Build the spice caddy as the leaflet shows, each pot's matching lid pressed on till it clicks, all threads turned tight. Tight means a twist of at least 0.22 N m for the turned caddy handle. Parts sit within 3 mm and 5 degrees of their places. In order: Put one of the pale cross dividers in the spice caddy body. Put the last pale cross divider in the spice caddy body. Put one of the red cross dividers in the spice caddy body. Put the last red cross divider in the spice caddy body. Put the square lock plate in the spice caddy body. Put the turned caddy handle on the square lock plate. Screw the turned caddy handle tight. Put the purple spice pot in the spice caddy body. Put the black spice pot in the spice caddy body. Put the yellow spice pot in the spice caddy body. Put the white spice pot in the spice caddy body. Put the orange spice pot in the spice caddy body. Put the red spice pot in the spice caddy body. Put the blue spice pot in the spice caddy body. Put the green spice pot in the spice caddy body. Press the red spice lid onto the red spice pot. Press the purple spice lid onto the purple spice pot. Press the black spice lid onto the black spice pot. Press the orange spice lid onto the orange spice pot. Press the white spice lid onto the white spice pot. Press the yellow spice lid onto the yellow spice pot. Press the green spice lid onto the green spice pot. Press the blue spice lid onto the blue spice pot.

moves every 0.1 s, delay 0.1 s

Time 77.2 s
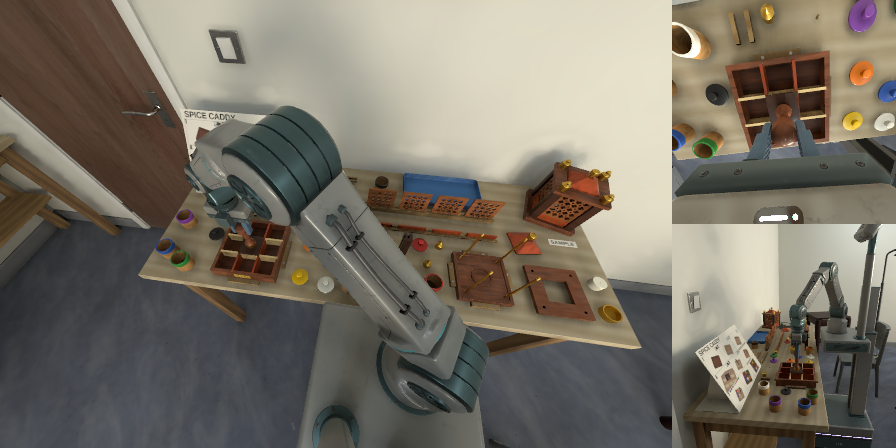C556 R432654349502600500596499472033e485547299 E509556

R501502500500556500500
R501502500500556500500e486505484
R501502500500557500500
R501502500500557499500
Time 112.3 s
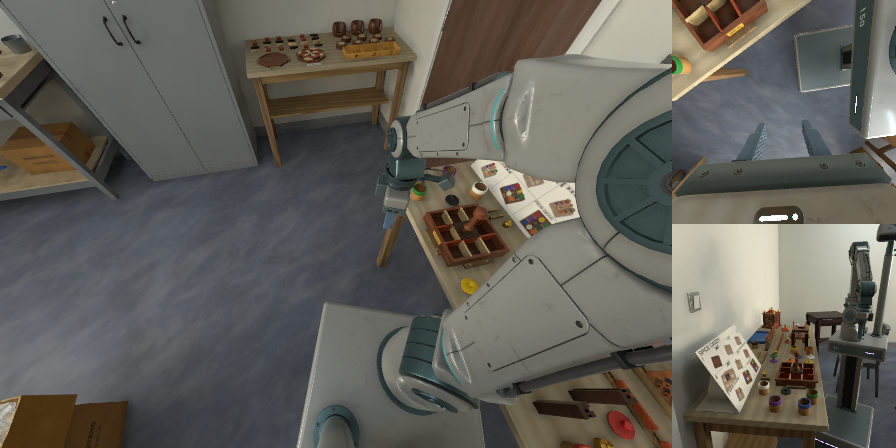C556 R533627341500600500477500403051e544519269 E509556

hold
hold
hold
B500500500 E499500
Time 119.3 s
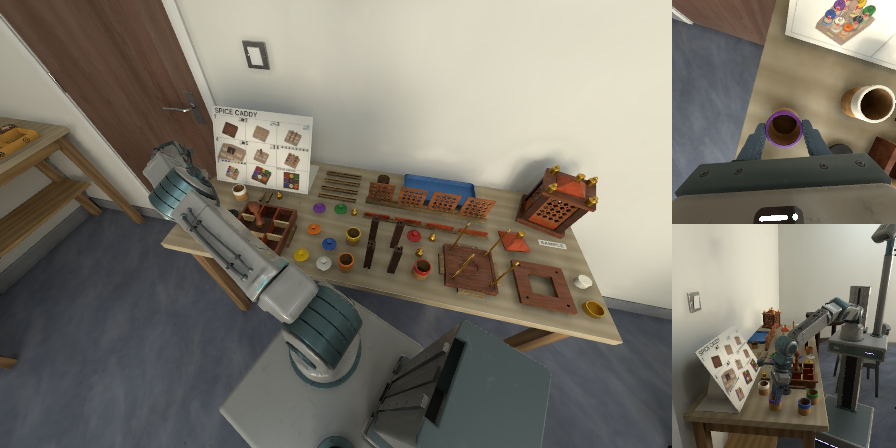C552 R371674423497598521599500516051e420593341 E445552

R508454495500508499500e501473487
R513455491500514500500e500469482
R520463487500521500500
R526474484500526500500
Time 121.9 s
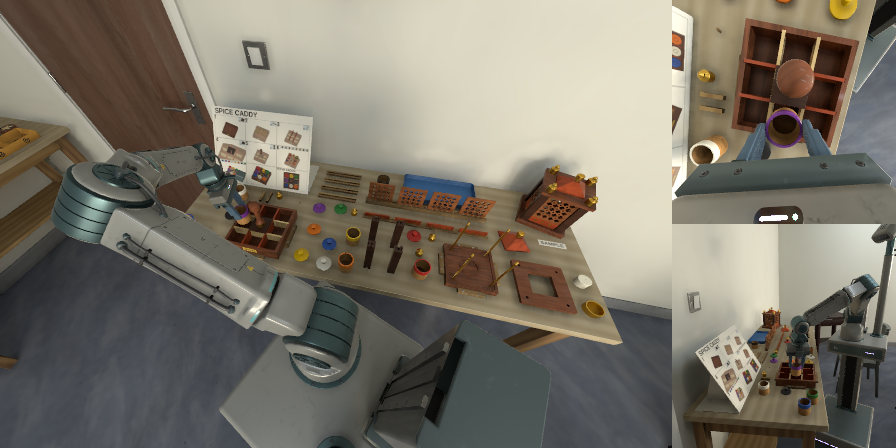C552 R417664392521598501503501400051e416568312 E445552

R500512500
R500514500
R500517500
R500517500
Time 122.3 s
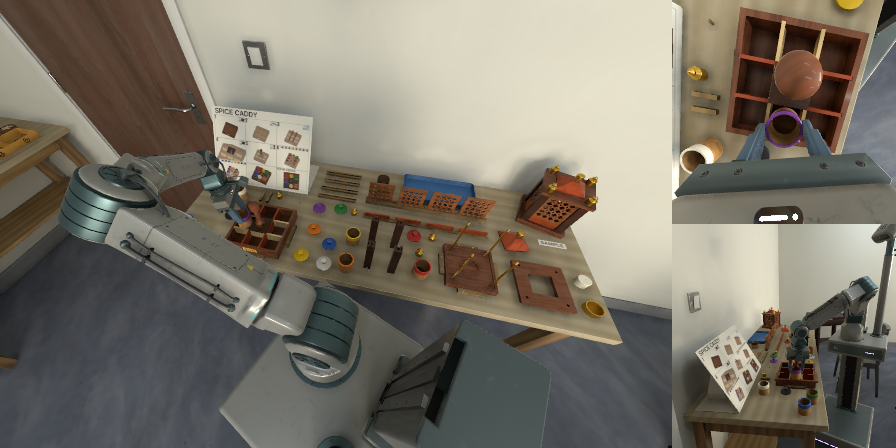C552 R417670392520598502503501400051e415570314 E445552

R500515500
R500510500
R500506500
hold
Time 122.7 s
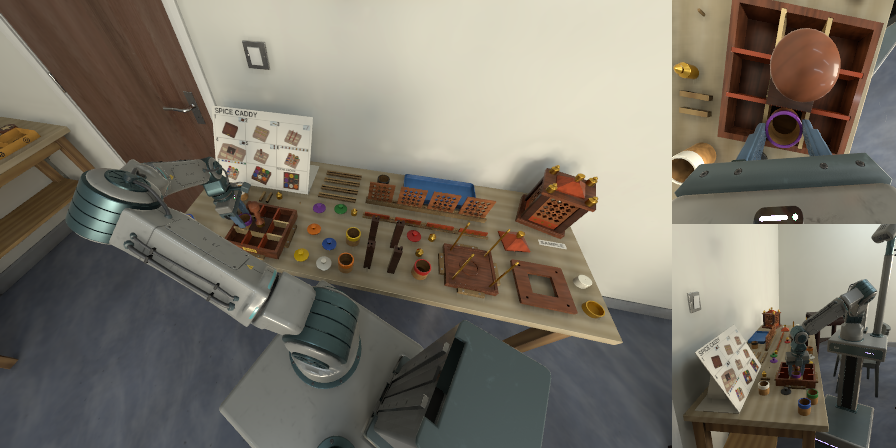C552 R417675392520598502504501400051e414573315 E445552

hold
R500501500500500500512
hold
hold
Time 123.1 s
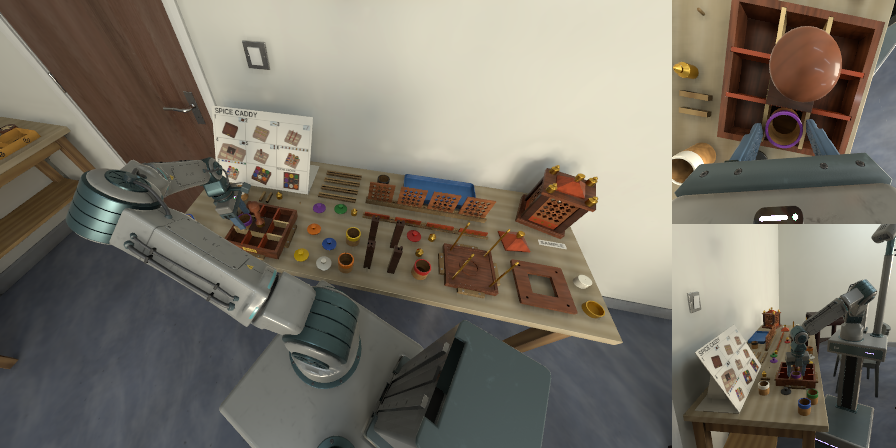C552 R417676392520598502504501400063e414573315 E445552

hold
R500496500
R500489500
R500476500
R501461500
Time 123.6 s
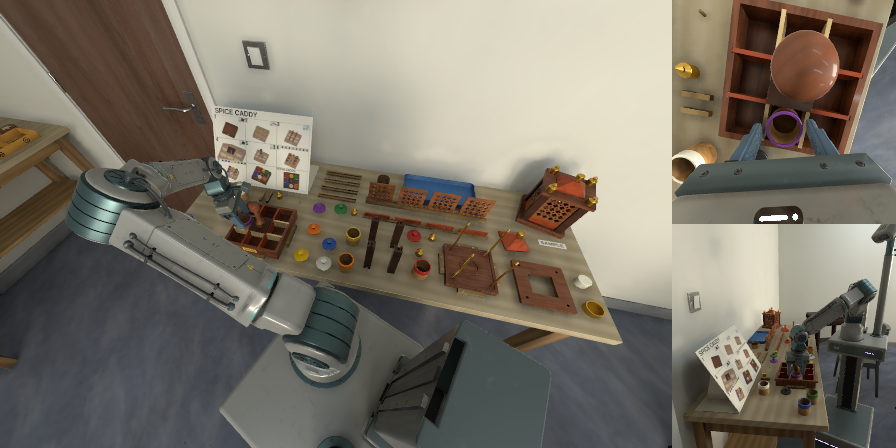C552 R417674392520598502504501400063e414572315 E445552

R502450501
R504444503
R508443506499501500500
R514445510e516479499
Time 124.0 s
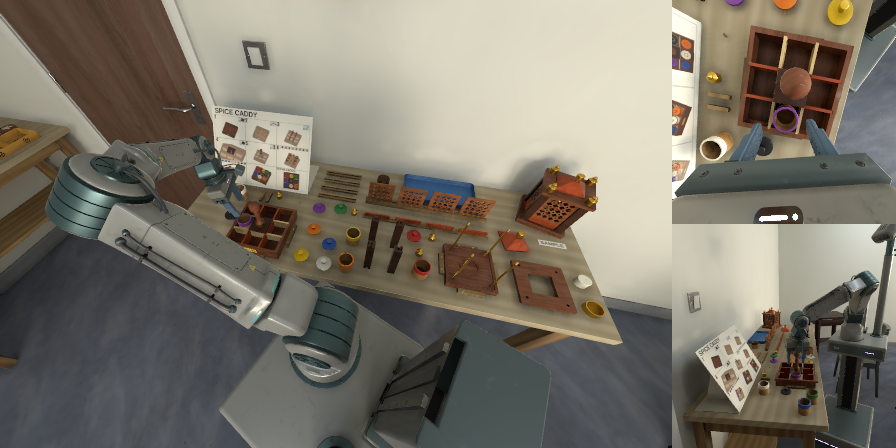C552 R418658392520598502504501400063e419562311 E445552

R524454517500501501500e516484506
R534469525500501502500
R542487531500501502500
R545503534499501502500
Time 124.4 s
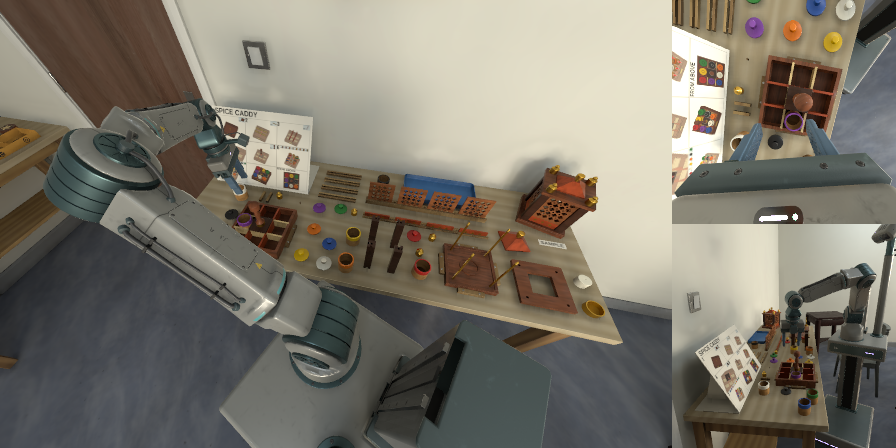C552 R427636399518598501502501400063e426555314 E445552

R546513533500502502511
R546516532500502502500
R547515532500501502500
R547515532500501502500
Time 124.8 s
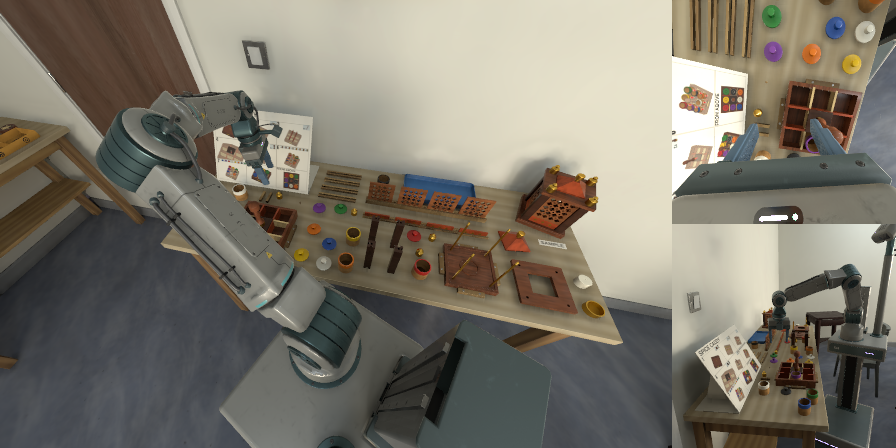C552 R444639411516599500500500400074e433556328 E445552

R548516531501502502500
R548516530501502502500
R548515529500501503500
R549516528500501503500e526517534
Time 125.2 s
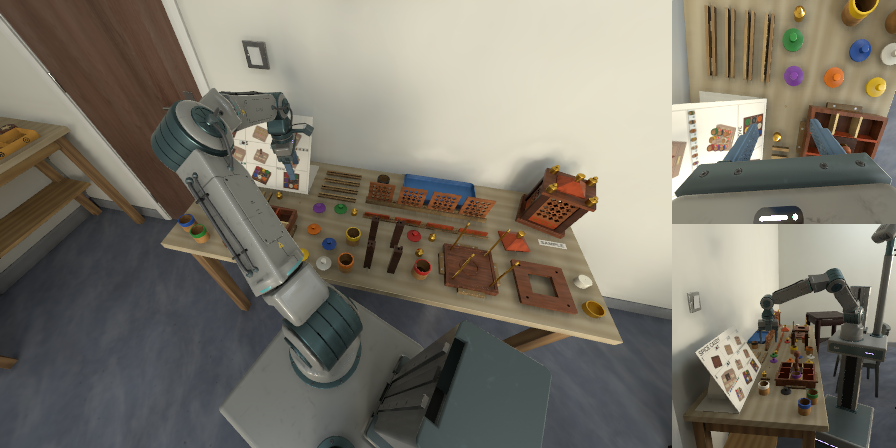C552 R466646425513599500497500400074e442561342 E445552

R550516527
R549516526501501502500
R550515524501502502500
R553515523500502502500
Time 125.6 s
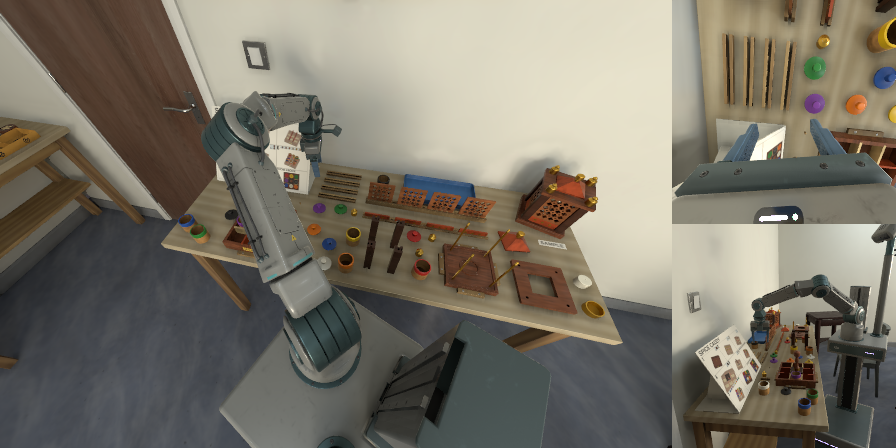C552 R486653436509600500496500400074e454569356 E445552

R553515521500501502500
R553516518501501503500
R554515515501502503500
R555515512
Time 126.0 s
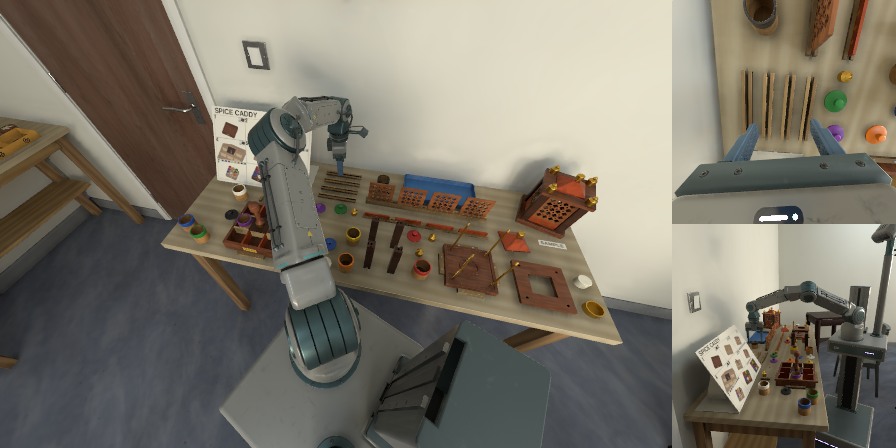C552 R508659445506600499494500400074e470577367 E445552

R555515509500501502500
R555516505500501502500
R555515502501502502500
R552515498501502502500
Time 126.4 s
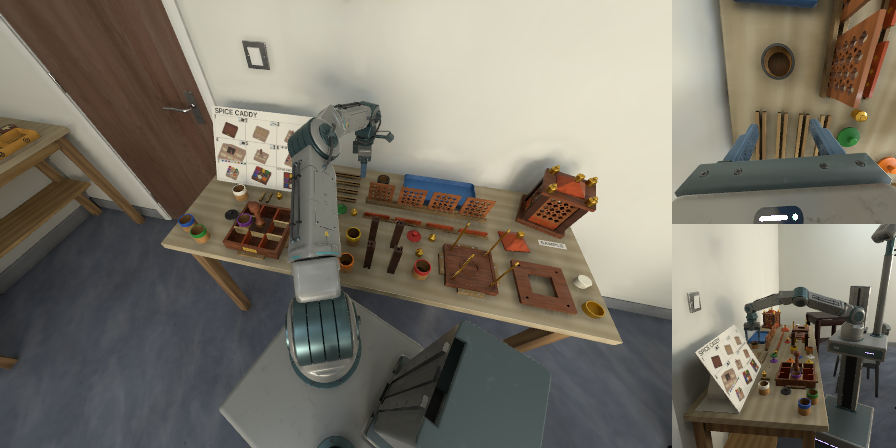C552 R531666449503600499492499400074e489586374 E445552

R543512496
R530508496500500501500
R516504497
hold
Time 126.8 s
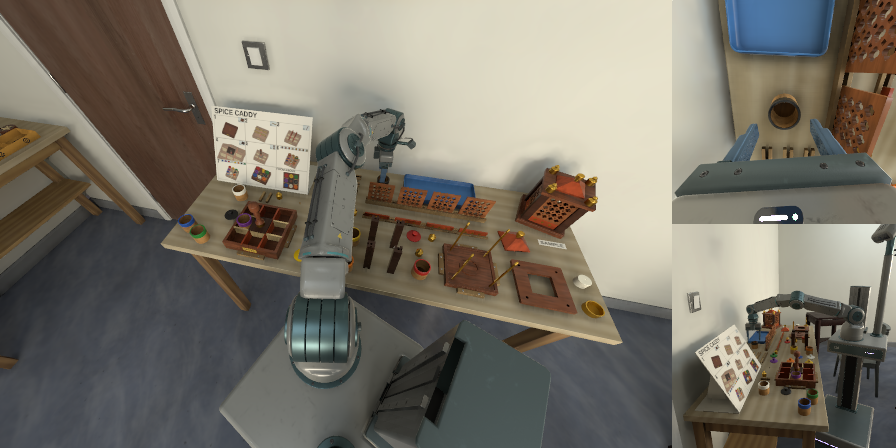C552 R547670448501600500490500400074e502592375 E445552

hold
hold
hold
R500507500e497507502
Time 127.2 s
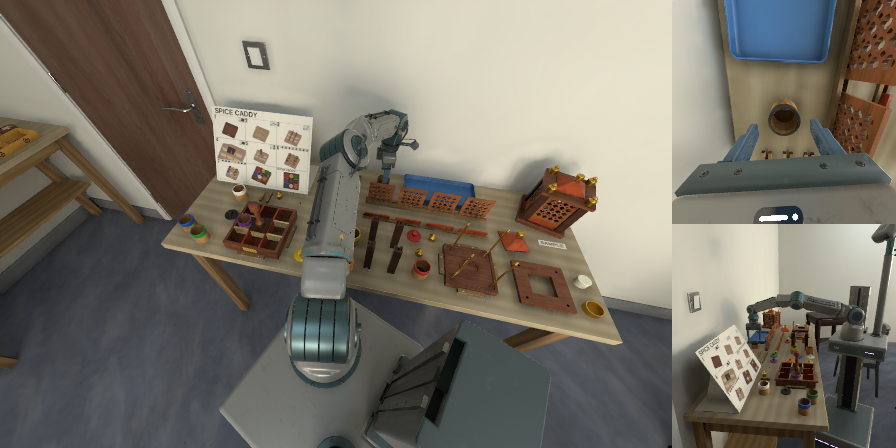C552 R550671447500600499491499400074e504592375 E445552

R500515500
R500518500
R500514500
R500508499
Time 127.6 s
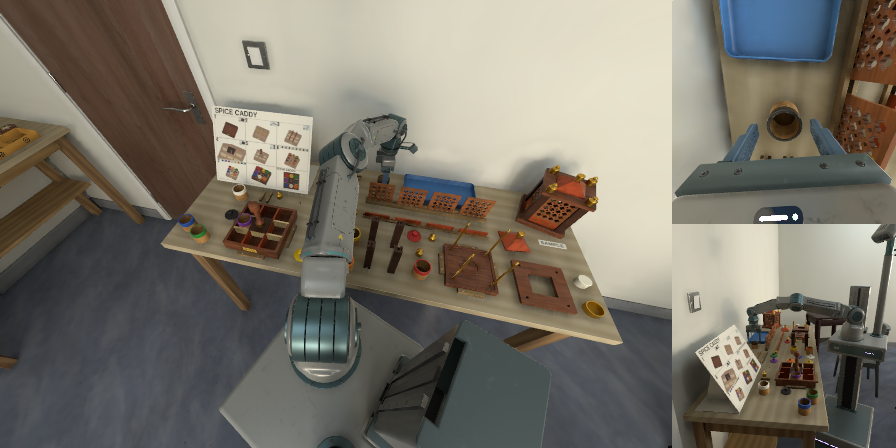C552 R550676447500600499491499400074e503596376 E445552

R500504500500501500460
R500502500500500500460
R500501500500500500460
R500501500500500500490
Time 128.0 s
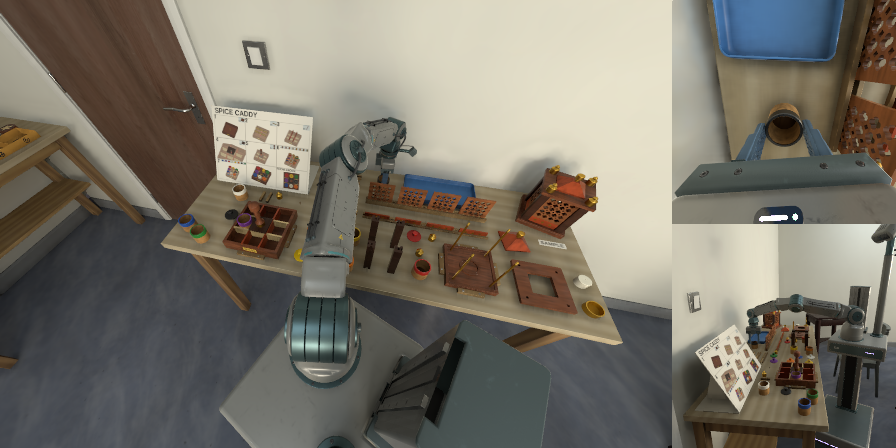C552 R550678447500600499490499400050e503597376 E445552

R500501500500500500490
R500501500500500500490
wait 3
R499494499
R498485499
R491470498
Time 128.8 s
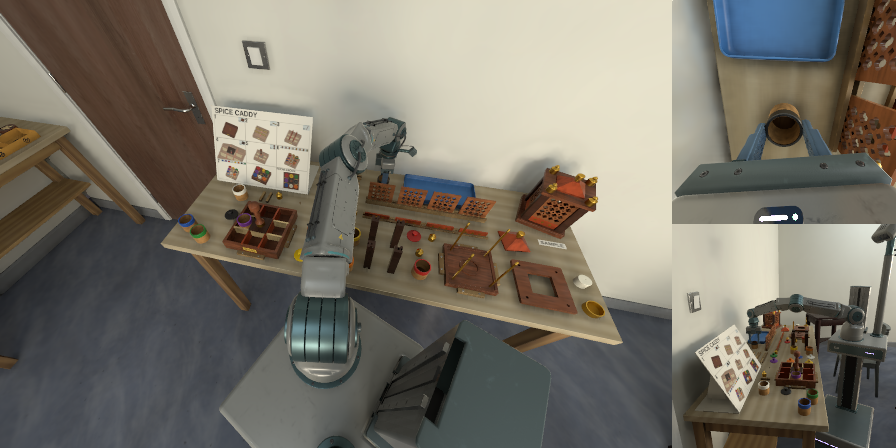C552 R550678447500600500490500400050e503596376 E445552

R481460496500501500500
R467459492
R457465488500501500500
R450474484500501500500
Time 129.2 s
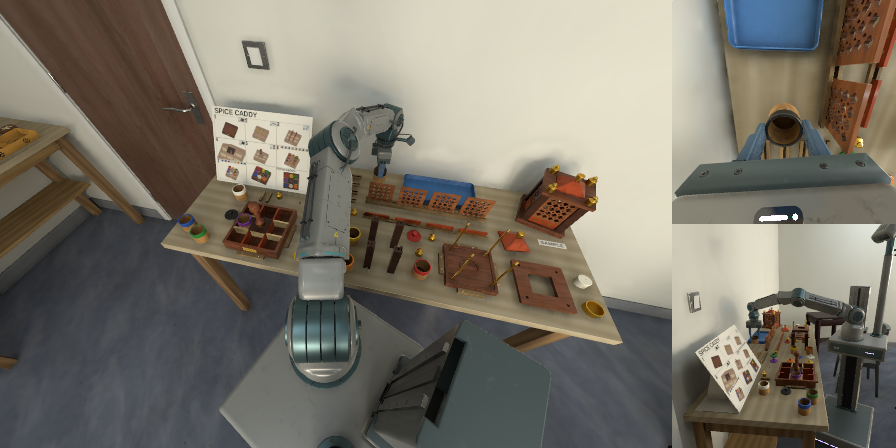C552 R543664445500600500489500401050e496585373 E445552

R448480480499502500500
R448486476499502500500e454471479
R448489474500502500500
R449493471500502500500
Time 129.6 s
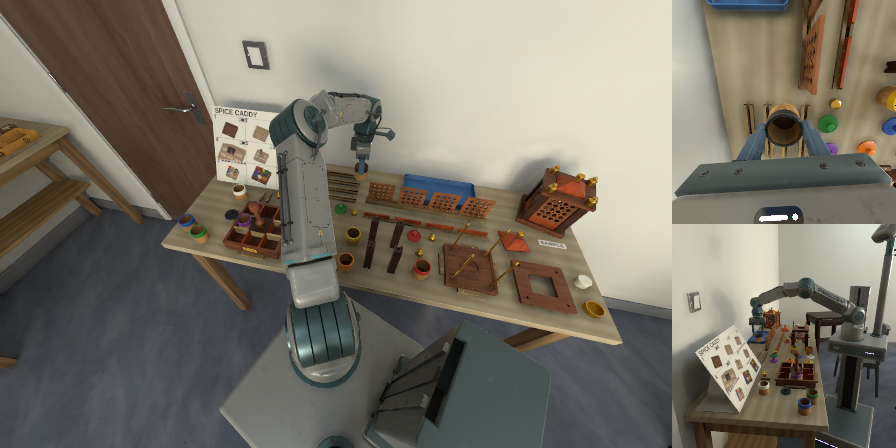C552 R522655438500600500487500401050e477570366 E445552

R450495469499502500500
R451497468499502500500
R451498468
R451499466500502500500
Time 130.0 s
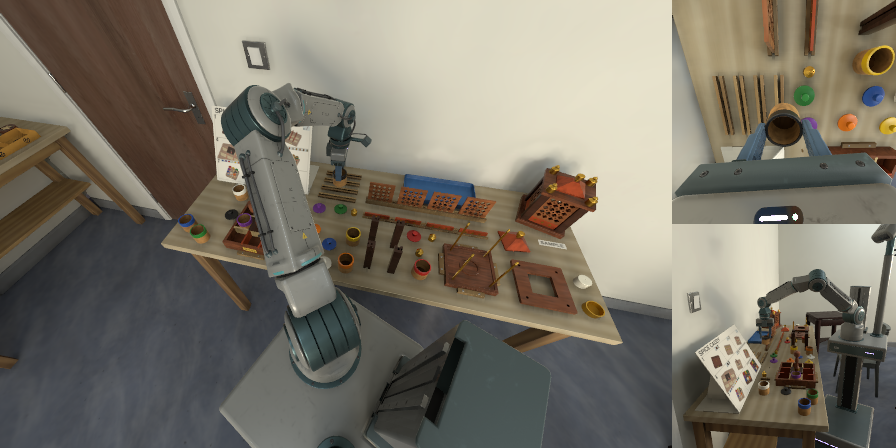C552 R501653425500600500484500401050e462560354 E445552

R452500465e469484466
R453500464499502500500
R453500464499502500500
R454500464
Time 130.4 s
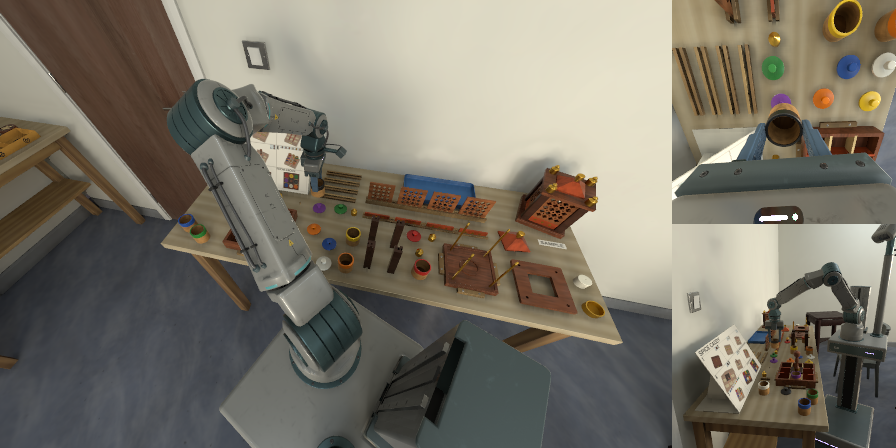C552 R481652411500600500482500402050e449552340 E445552

R454502463500502500500
R454505463
R455509464500502500500
R460515467
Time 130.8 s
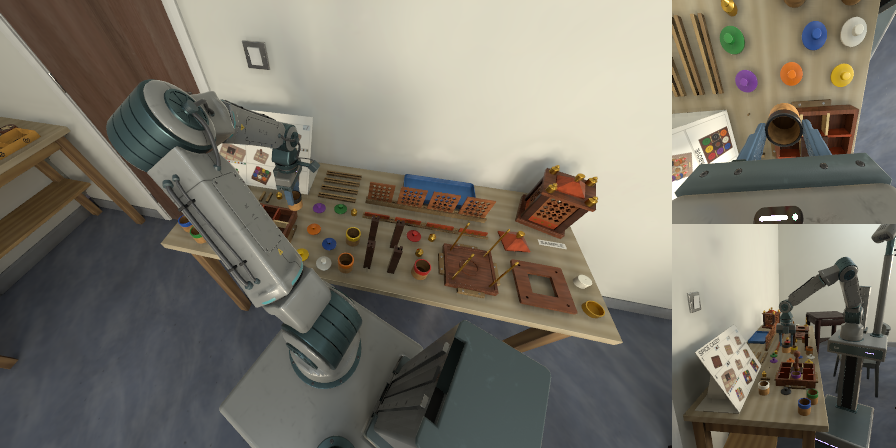C552 R462653396501600500479500402050e441547324 E445552

R466521472499501500500
R478522482499501500500
R490518492
R498510498
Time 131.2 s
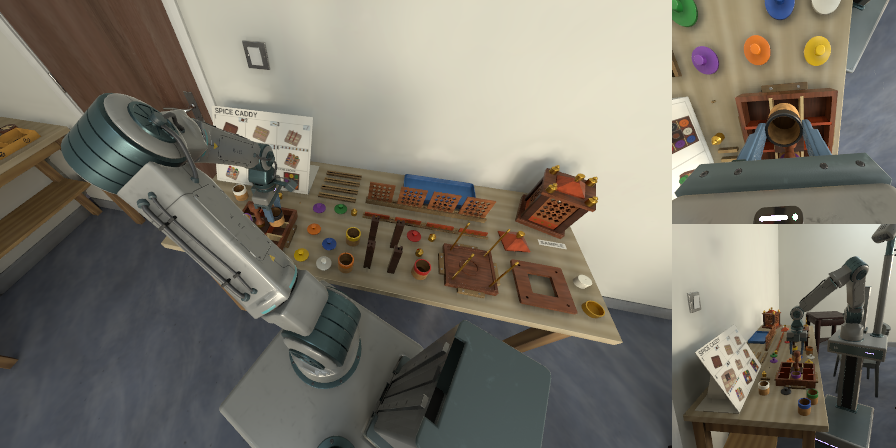C552 R448661385501600500477500403050e435548317 E445552

R500504500500500501500
R500500500
hold
hold
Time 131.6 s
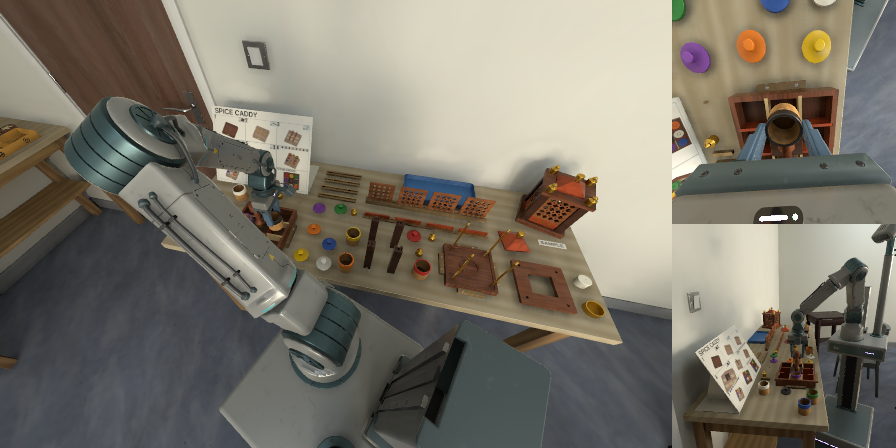C552 R447664384500600500477500403050e434548318 E445552

hold
R500505500e496504501
R500510499
R500513499
R500512500
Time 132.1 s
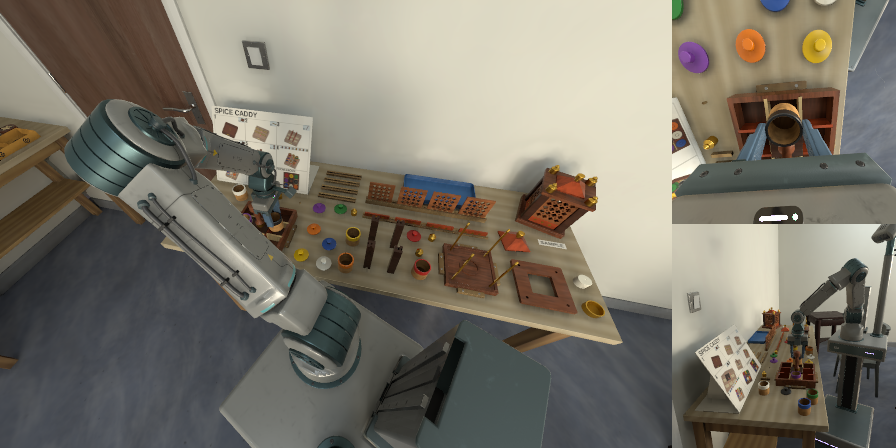C552 R447666384500600500477500403050e433550318 E445552

R500514500
R500517500
R501517500
R500515500
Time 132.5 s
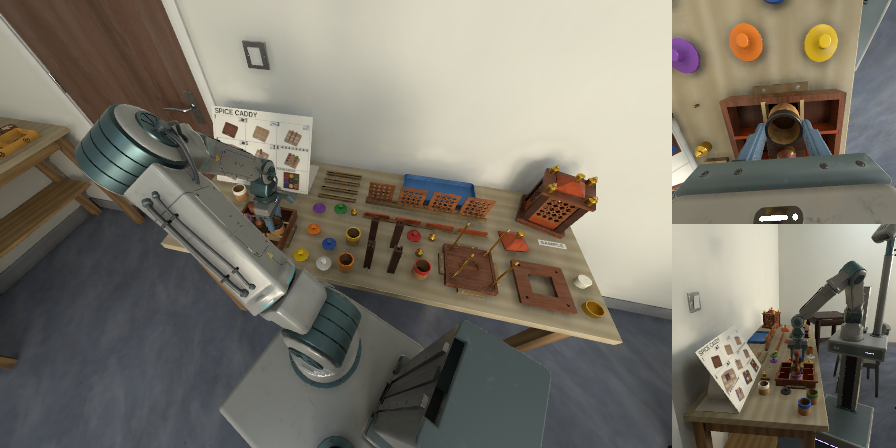C552 R447672384500600500477500403050e432553321 E445552

R500510500
R500506500
R500502500
hold
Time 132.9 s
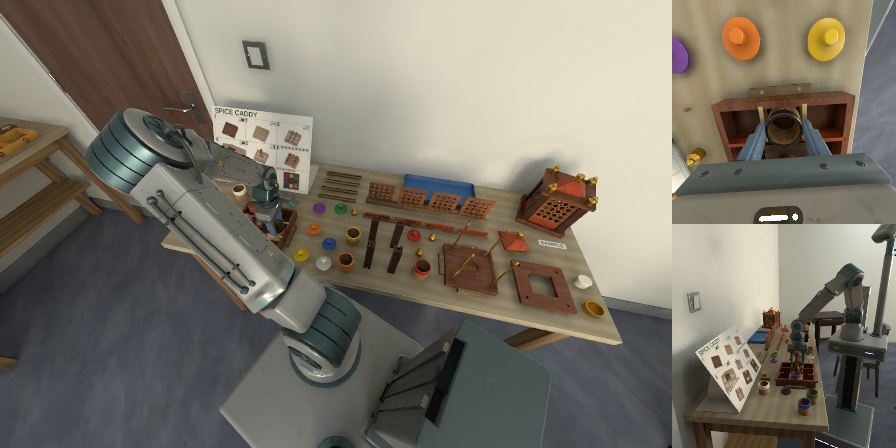C552 R447676384500600500477500403050e431555324 E445552

R500501500500500500500
hold
R500501500500500500513
hold
hold
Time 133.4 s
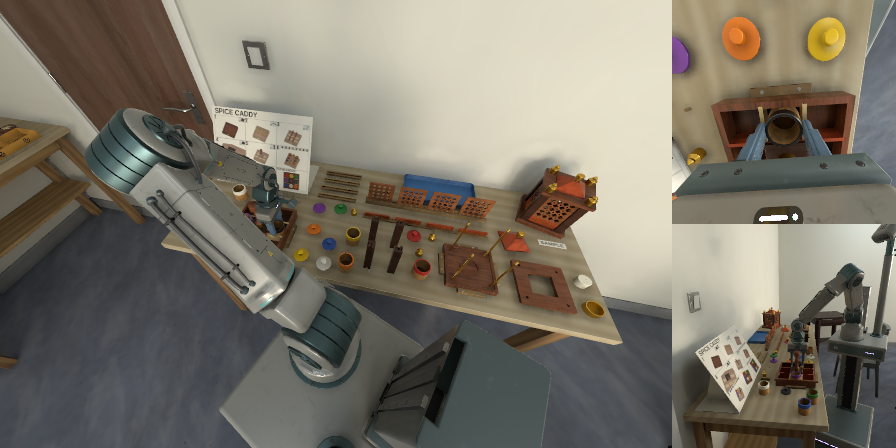C552 R447676384500600500477500403062e431555324 E445552

hold
R500499500
R501493500
R503485499
R513474498500499500500
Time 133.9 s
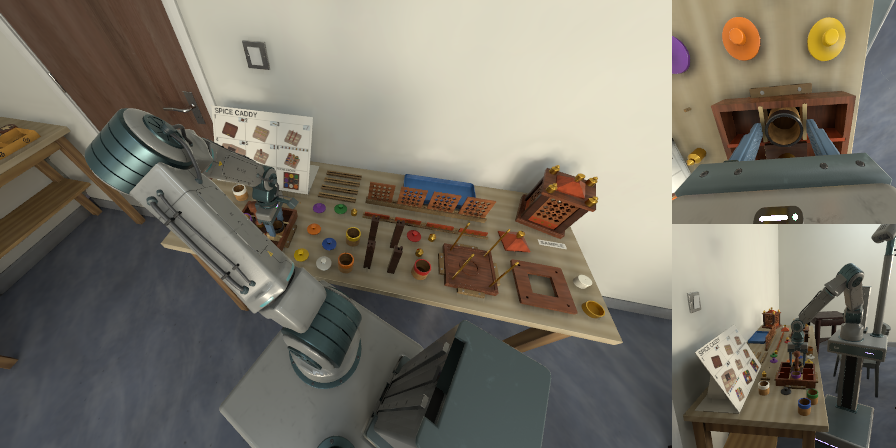C552 R447676384500600500477500403063e432555323 E445552

R526469497500497500500
R541476497500495500500
R552489495500494500500
R557500495499494500500
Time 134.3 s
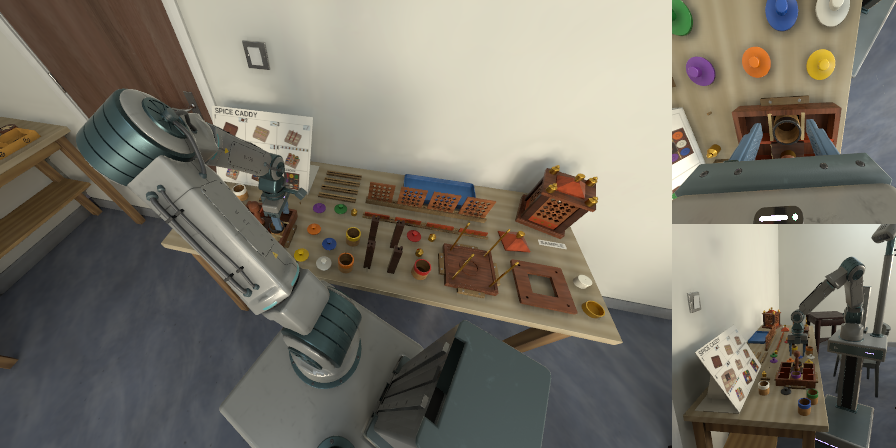C552 R457665383500600501481501402063e439546321 E445552

R558505495500494500511
R557507494500494500500e527497522
R557508494500494499500
R558508494500494499500
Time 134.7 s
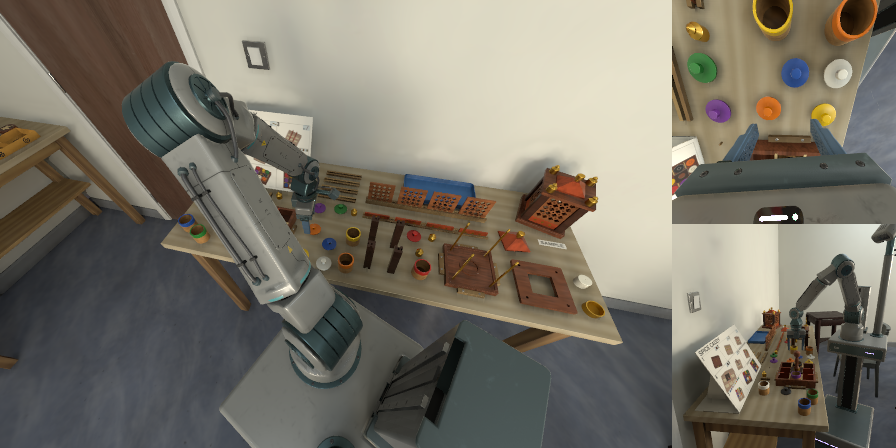C552 R480666381499600500490500401074e451543328 E445552

R558508494500493499500
R555507494500494500500
R549506495500495500500
R536505497500496500500
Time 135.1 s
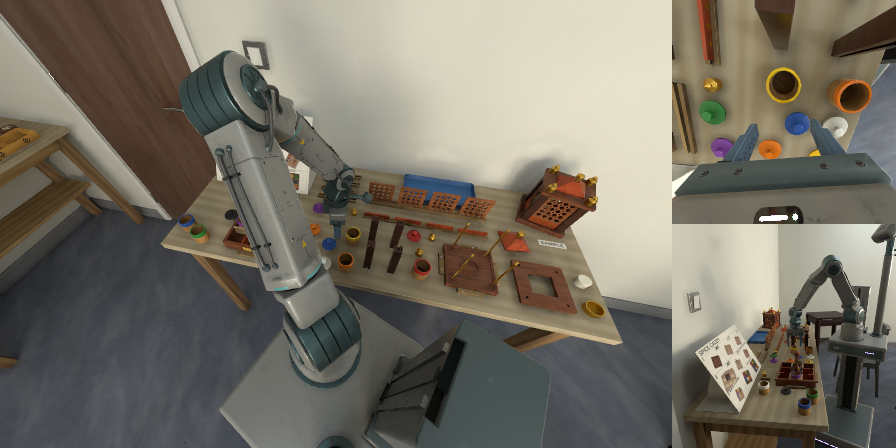C552 R504669378500600500499500400074e464543338 E445552

R523503498500497499500
R510501499
hold
R501500500
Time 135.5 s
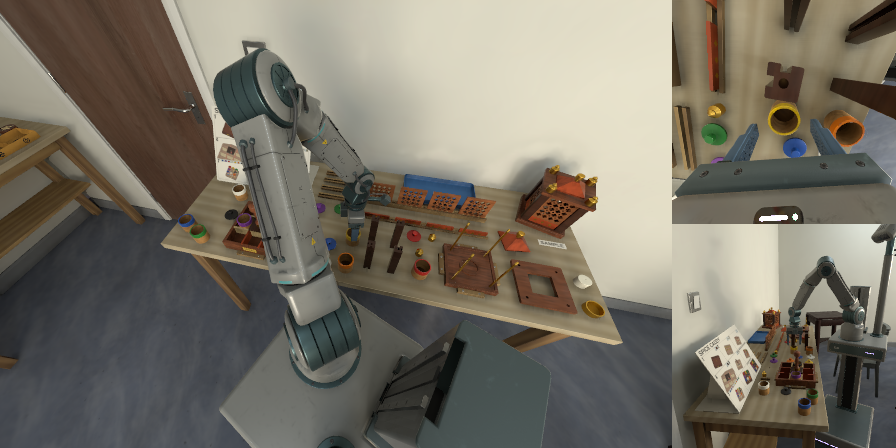C552 R515671377500600500503500400074e472543342 E445552

hold
R500501500
R499508500
R500516500
R500517500
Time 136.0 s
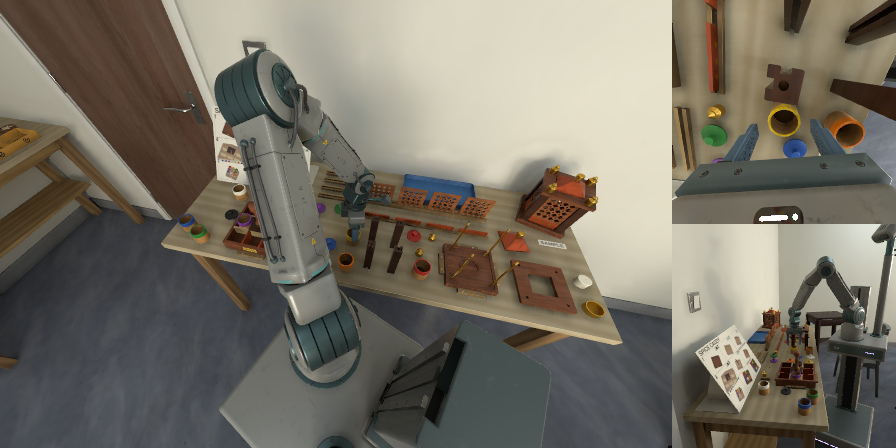C552 R515672377501600500503500400074e472544343 E445552

R500514500
R500508500
R500504500500500500460
R500501500500500500460
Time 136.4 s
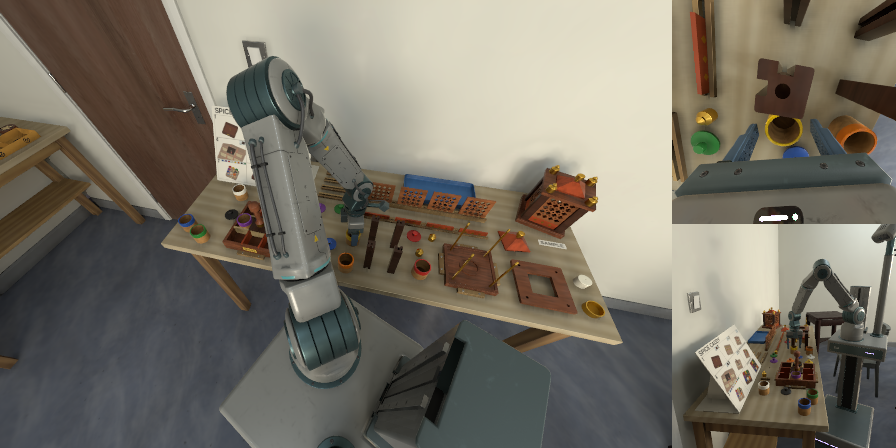C552 R515678377501600500503500400074e473547347 E445552

R500501500500500500460
R500501500500500500490
R500501500500500500490
R500501500500500500490
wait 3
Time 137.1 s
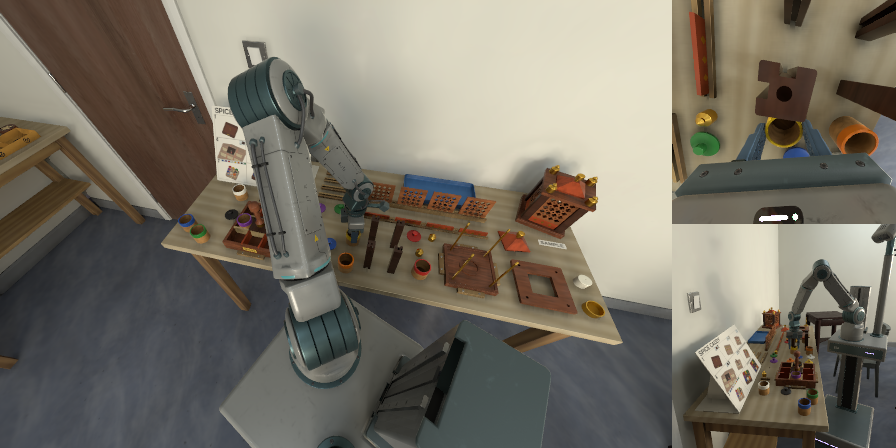C552 R515678377500600500503500400051e473547347 E445552

R500494500
R499485500500499500500
R494471502500497500500
R485462504500493500500
R471462509500487500500
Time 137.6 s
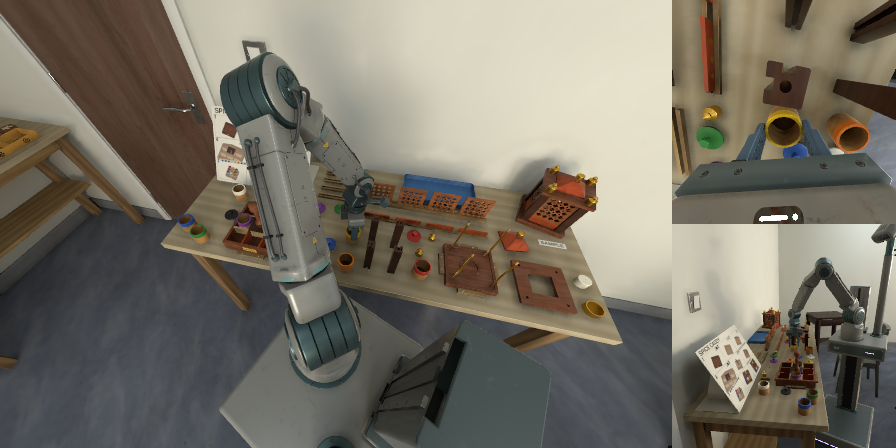C552 R515674377500600500504500400051e472544343 E445552

R459469513500481500500
R451478516500477500500
R447485518500475500500
R445490518500474500500
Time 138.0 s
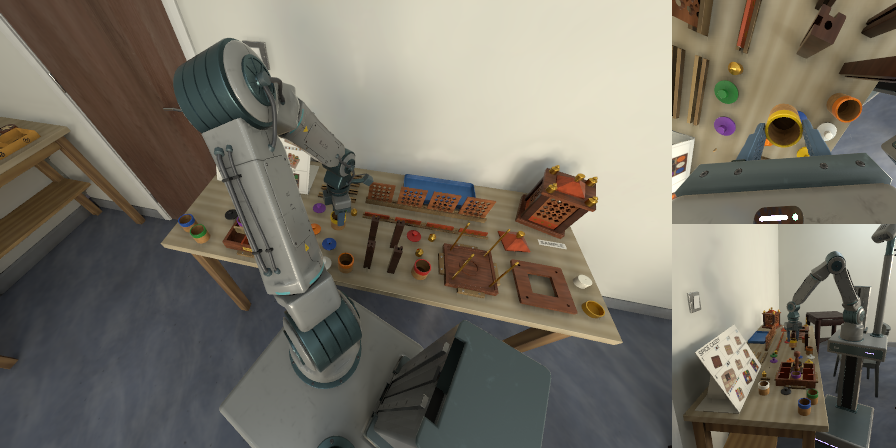C552 R499659382501600500529500404051e465537330 E445552

R445493518500474500500e481504492
R445495517500474501500
R445496517500474501500
R445497518500474500500
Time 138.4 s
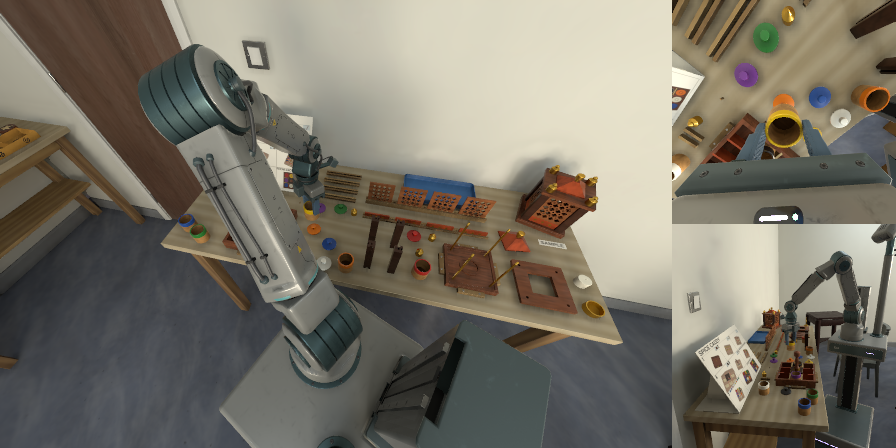C552 R477655390501600500562500422051e457538326 E445552

R445498518500474500500
R445501518500474500500
R446505518500474501500
R451512516500477500500
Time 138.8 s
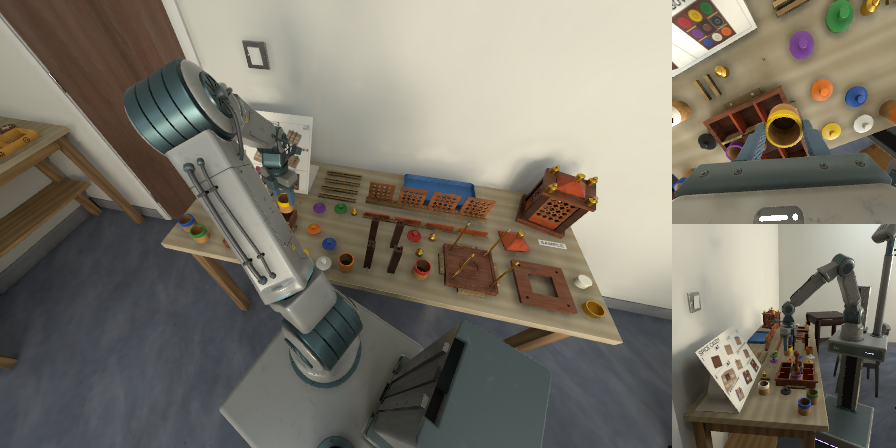C552 R454655397501600500586499450051e451542327 E445552

R458518513500481500500
R473520508501487501500
R488517504501494501500
R498509501
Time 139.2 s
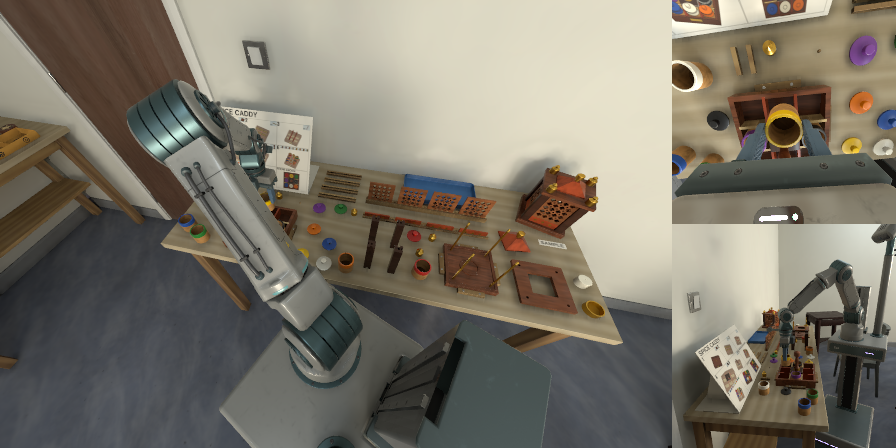C552 R437661403501600500597499476051e444550332 E445552

R500503500500500500500
hold
hold
hold
R500505500
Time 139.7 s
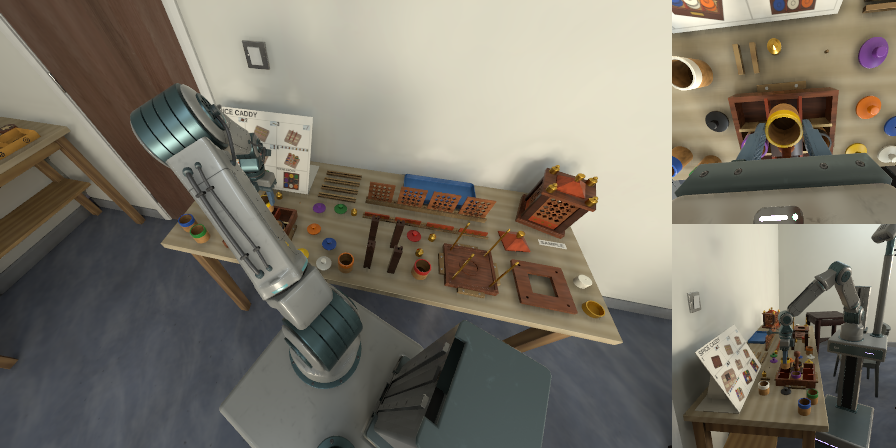C552 R436664403501600500597499477051e443551333 E445552

R500510500
R500512500499500500500
R501511501
R501514500
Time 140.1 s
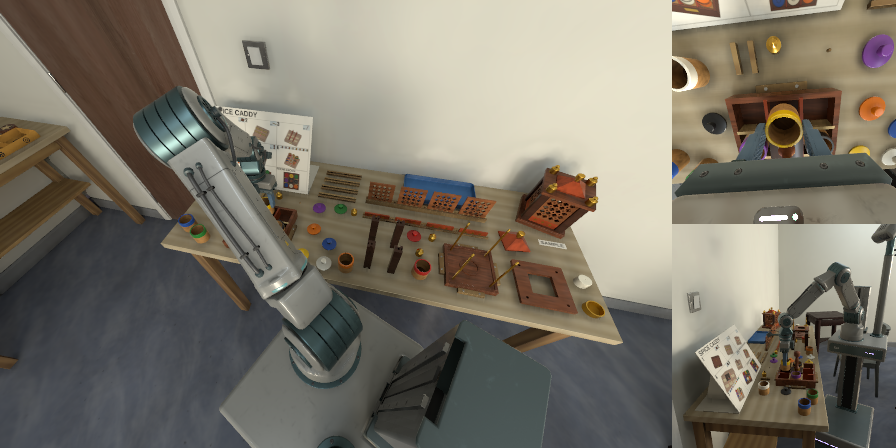C552 R436667403501600500597499477051e443553335 E445552

R500517500
R499517500
R500515500
R500510500
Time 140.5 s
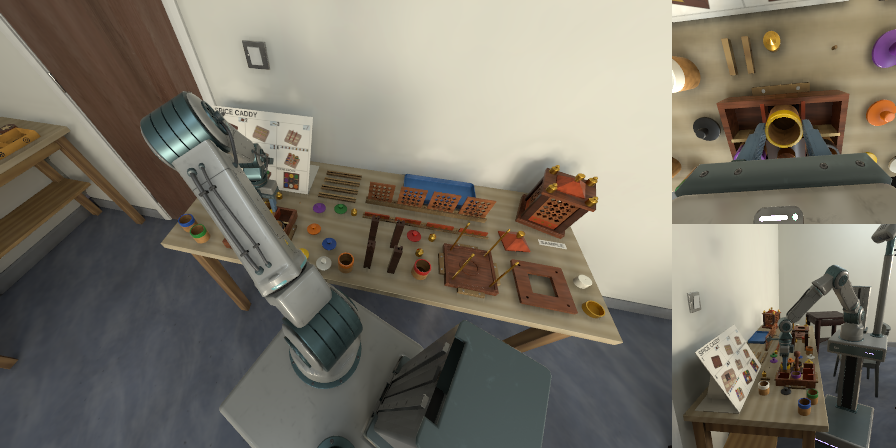C552 R436673403501600499597499477051e442556338 E445552

R500506500
hold
hold
R500501500500500500512
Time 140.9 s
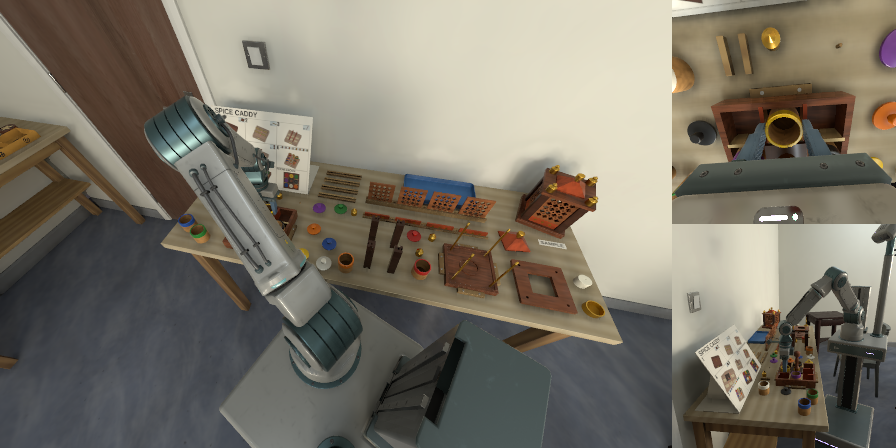C552 R436676403501600500597499477051e441558339 E445552

hold
hold
hold
R500499500
R500494500
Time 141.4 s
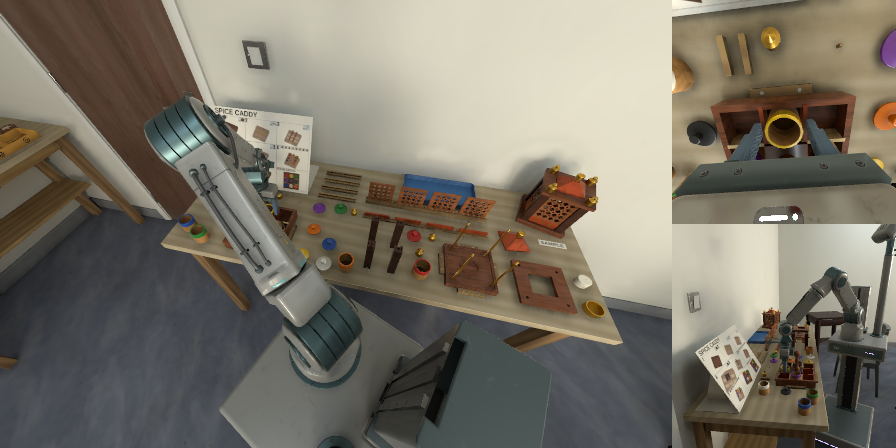C552 R436676403501600500597499477063e441558339 E445552

R499487501e499494493
R496476504501500500500e498491489
R490468509502500500500
R479469518504500499500
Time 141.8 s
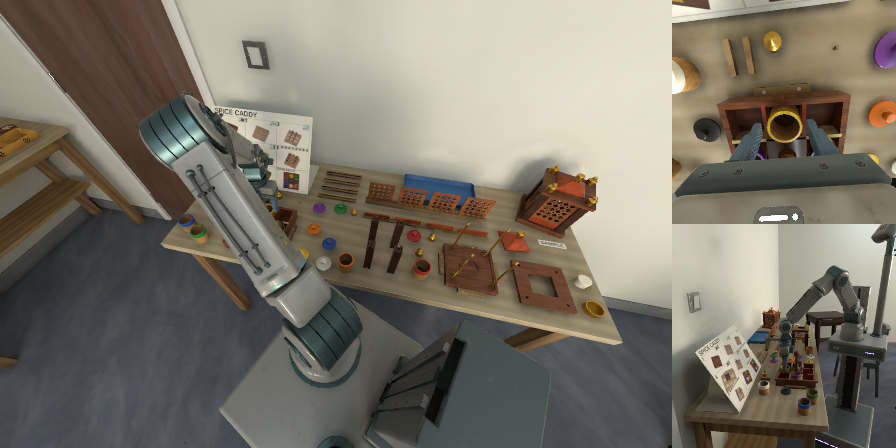C552 R435671404501600500597499477063e441556336 E445552

R470479527505500498500
R462493532506500498500
R461505534507500499511
R461512534507500499500
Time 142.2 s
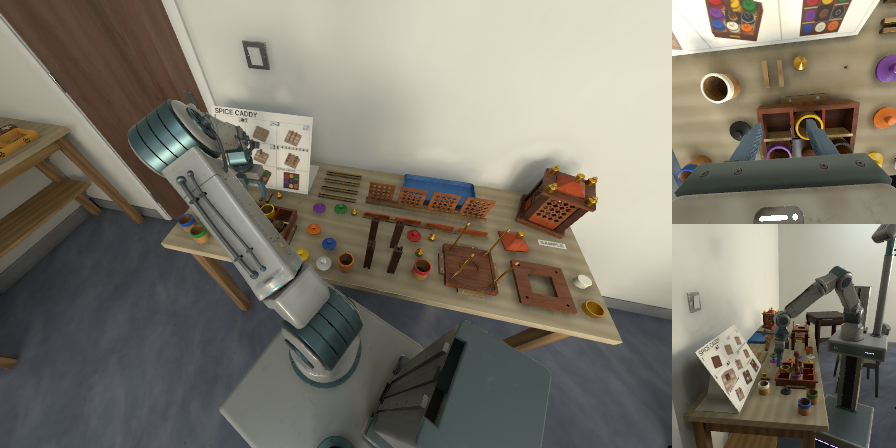C552 R424662414503600507597499477063e437559335 E445552

R461514534507500499500
R464515532506500499500
R469513528506500499500
R478509521505500500500
